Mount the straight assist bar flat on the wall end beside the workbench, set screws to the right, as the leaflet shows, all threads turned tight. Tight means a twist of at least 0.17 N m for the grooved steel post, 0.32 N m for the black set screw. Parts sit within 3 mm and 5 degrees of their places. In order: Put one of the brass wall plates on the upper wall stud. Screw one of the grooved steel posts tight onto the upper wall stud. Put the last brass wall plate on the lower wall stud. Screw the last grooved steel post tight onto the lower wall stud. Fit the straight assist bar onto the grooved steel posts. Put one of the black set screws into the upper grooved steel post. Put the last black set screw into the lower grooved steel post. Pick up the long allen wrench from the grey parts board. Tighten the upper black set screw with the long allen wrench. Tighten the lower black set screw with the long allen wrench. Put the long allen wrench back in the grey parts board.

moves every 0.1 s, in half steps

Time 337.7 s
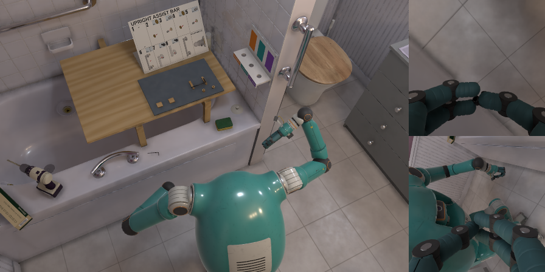C558 R588861468426554459524577559000t500494645i512505646m488504646e662886454 L466984438500600501466501406000t500511629i512495629m488492630e427900379

R499462502e499460497 L500462500e503464497
R499462502e499460497 L500462500e503464497
R500462500e499460497 L500462500e503464497
R500460500e499460497 L500460500e501462498
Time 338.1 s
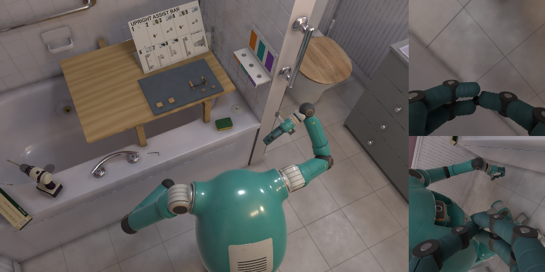C558 R588852468426554460524577559000t500494645i512505646m488504646e661877454 L465975439500600501466501406000t500511629i512495629m488492630e428892378

R500460500e498458499 L501460498e501462498
R500460500e498460499 L500460500e502464496
R500462500e498460499 L500462500e503464497
R500464500e499460497 L501464498e503464497
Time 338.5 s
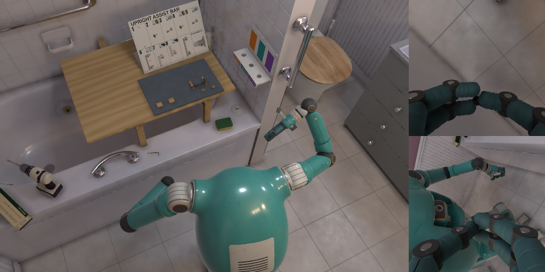C558 R588844468426554459524577559000t500494645i512505646m488504646e661868453 L465967438500600501466501406000t500511629i512495629m488492630e428884378

R500468500e499464493 L501468498498500499500e505466498
R500476500e499472493 L501476498e507472499
R499486502498500499500e500482496 L499486497e505482498
hold
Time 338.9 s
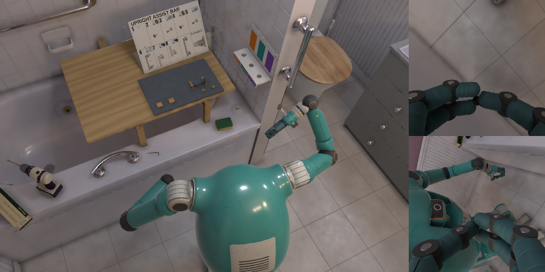C558 R588839468426554459524577558000t500494645i512505646m488504646e661862452 L466962438500600500466500406000t500511629i512495629m488492630e429878377

hold
hold
hold
hold
L514488508502498496500
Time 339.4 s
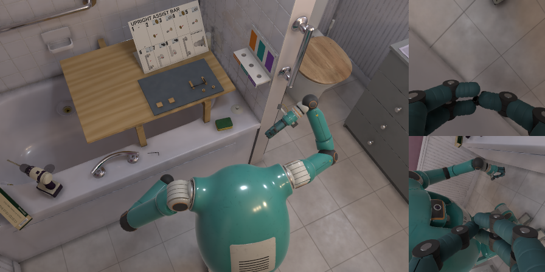C558 R588839468426554459524578558000t500494645i512505646m488504646e661862452 L466962438500600500466500406000t500511629i512495629m488492630e429878377

L530480517503496493500
L544472525502494490500
L551466528503494488500
L553460529504494486500
